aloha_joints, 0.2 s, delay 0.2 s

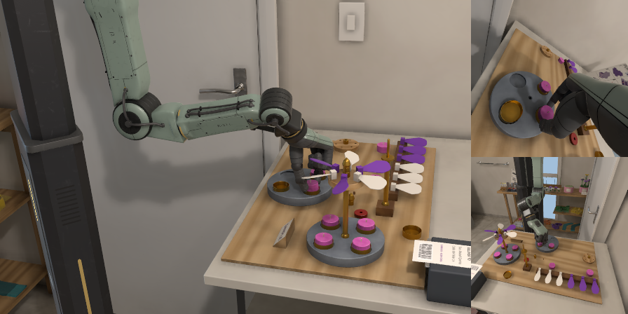R joints 42 -2 105 29 -80 -63, 463 -205 911, 2 -11 -99, 94 34 -2, 19, tips 20 30 148, 20 81 150, 8 55 76, -14 52 67. Torso joints 801. Base. Camera -269 -1365 1622, 38 83 -42, 90 -44 -6
[0.728, -0.044, 1.830, 0.503, -1.396, -1.097, 0.16, 0.020, 0.030, 0.148, 0.020, 0.081, 0.150, 0.008, 0.055, 0.076, -0.014, 0.052, 0.067, 0.801, 0.000, 0.000, 0.000]

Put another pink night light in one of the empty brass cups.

[0.729, -0.045, 1.822, 0.505, -1.389, -1.103, 0.03, 0.021, 0.039, 0.147, 0.021, 0.072, 0.148, 0.008, 0.055, 0.076, -0.014, 0.052, 0.067, 0.801, 0.000, 0.000, 0.000]
